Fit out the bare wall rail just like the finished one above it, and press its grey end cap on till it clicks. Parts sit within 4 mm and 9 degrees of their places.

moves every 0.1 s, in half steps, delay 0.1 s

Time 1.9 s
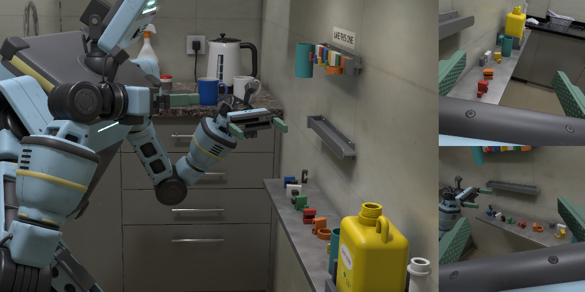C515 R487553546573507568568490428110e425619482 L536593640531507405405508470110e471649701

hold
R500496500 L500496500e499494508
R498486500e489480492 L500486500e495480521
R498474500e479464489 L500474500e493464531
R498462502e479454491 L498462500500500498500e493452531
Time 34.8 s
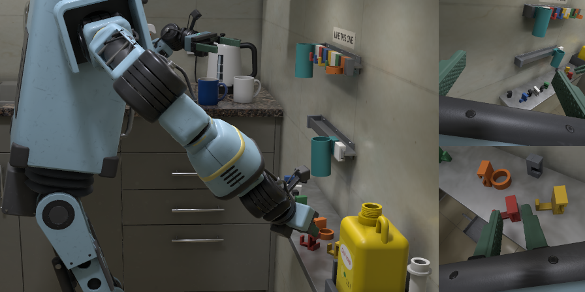C515 R558630569553557563577500436025e478545512 L513549741581507441441509420110e408592764

R516524516500498500500
R514520516
R510512514
R505508507
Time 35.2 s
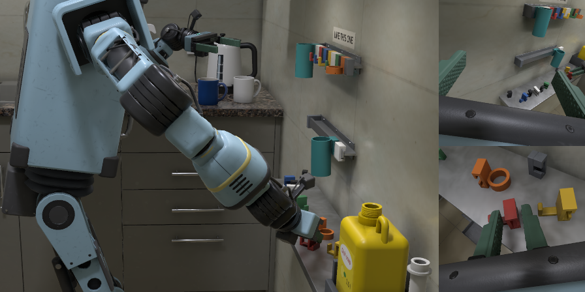C515 R561634572552557563577500437025e481550514 L514549741581507441441509420110e408592764

hold
hold
R500500500500500500475
hold
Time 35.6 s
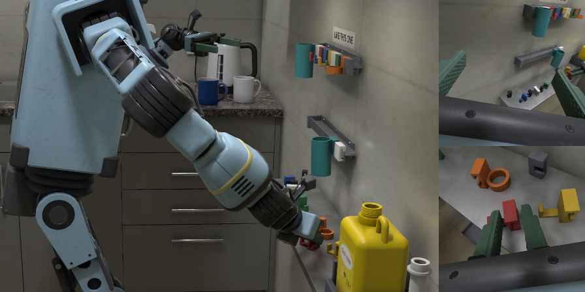C515 R561634572552557563577500437017e481550514 L513549741581507441441509420110e408592764

hold
hold
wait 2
R500486502
R499476506
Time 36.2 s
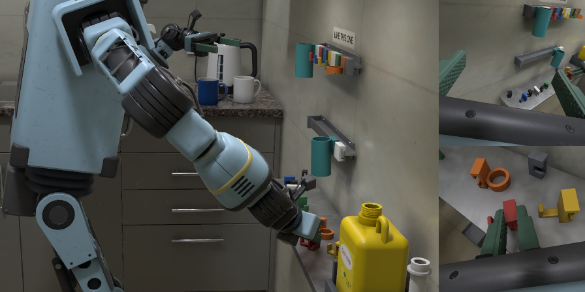C515 R561633573552557563577500437014e481550514 L514549741581507441441509420110e408592764

R499486520
R501506535
R502516527
R501516508500502500510
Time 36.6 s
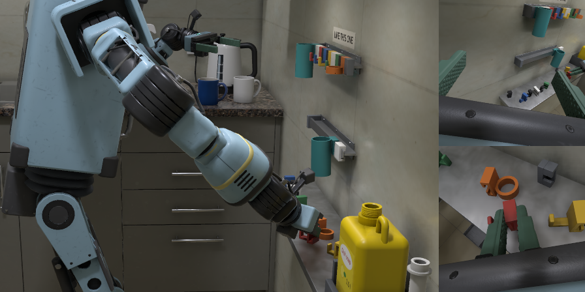C515 R561633578552557563577500437014e482551515 L513550742581507441441509420110e408592764

R498510500500502500508
R498504500500500500500
hold
hold
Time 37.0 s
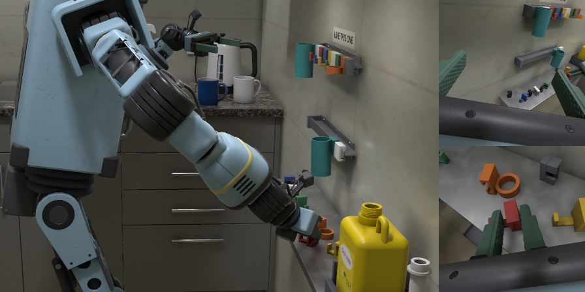C515 R561634578552557563577500436022e481552515 L513549741581507441441509420110e408592764

hold
R493492491
R486480482500502500500
R485470480500510500500
R488468488500518500503
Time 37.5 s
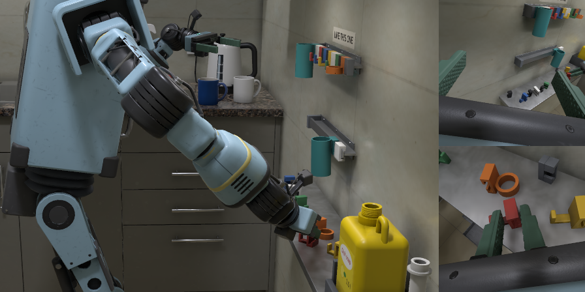C515 R559631575553557562576500435022e479548513 L514549741581507441441509420110e408592764

R492480497500520500500
R497494504500518500500
R501500506500518500500
R503500505500520500500
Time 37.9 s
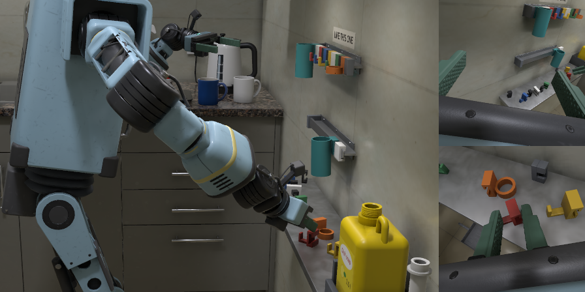C515 R558628575562557554566500425025e473550511 L513550742581507441441509420110e408592764

R503500505500528500500
R505498507500534500503
R503498505500538498500e433600529
R503498505500538498500
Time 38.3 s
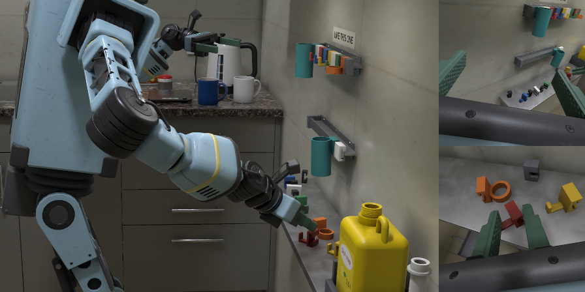C515 R559628576572558540548500412028e461567514 L513549741581507441441509420110e408592764

R503498507500538500500
R503496508498538500504
R501498508498538500500e464590568
R501500506500538498500e471584573
